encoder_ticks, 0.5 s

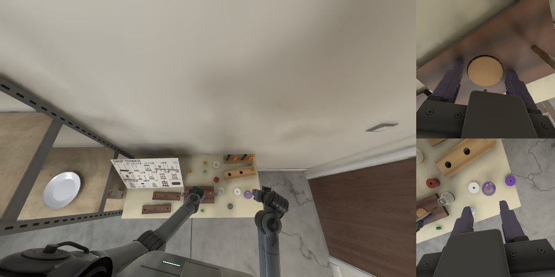R joints -29 -1 -5 122 26 -80 -23, 305 -250 311, 21 -1 -98, 0 -100 1, 45. L joints -8 -9 -19 52 16 -46 -23, 243 83 32, 0 0 -100, -50 -87 0, 71. Torso joints 757. Base. Head 11 66. Camera 218 11 1107, 40 8 -91, 19 -98 0
1721,2031,1997,3434,2342,1140,1785,45,1955,1950,1830,2643,2228,1521,1783,71,757,0,0,2048,2174,2798

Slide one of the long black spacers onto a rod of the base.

1814,1946,1937,3231,2317,1420,1827,40,1833,1972,1821,2841,2234,1512,1772,71,758,0,0,2048,2173,2798
